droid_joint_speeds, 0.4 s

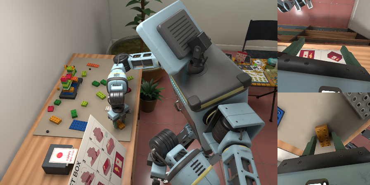R joints 93 34 -83 114 75 -93 -41, 415 -117 29, -1 1 -100, -87 -49 0, 47. L joints 120 71 -80 134 105 -101 36, 341 297 205, 0 -1 -100, 49 87 0, 110. Torso joints 446. Base. Camera 515 627 963, -20 -71 -68, -97 26 1

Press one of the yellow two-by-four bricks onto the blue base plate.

[0.00, 0.00, 0.00, 0.00, 0.00, 0.00, 0.00, 0.82, 0.00, 0.00, 0.00, 0.00, 0.00, 0.00, 0.00, 0.00, 0.000, 0.000, 0.000, 0.000]
